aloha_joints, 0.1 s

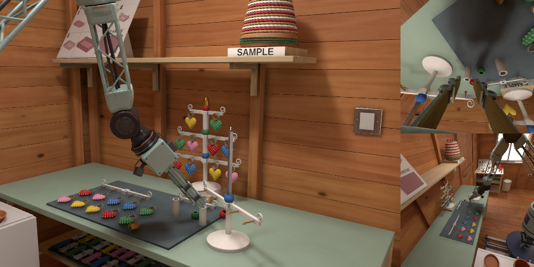R joints -4 40 126 -130 29 163, 827 -74 103, 55 -34 -77, 53 85 0, 44. Torso joints 157. Base. Camera -80 -737 510, 80 57 -17, 58 -81 1
[-0.065, 0.698, 2.191, -2.277, 0.510, 2.847, 0.25, 0.157, 0.000, 0.000, 0.000]

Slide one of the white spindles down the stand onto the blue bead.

[-0.056, 0.719, 2.176, -2.297, 0.512, 2.859, 0.25, 0.157, 0.000, 0.000, 0.000]
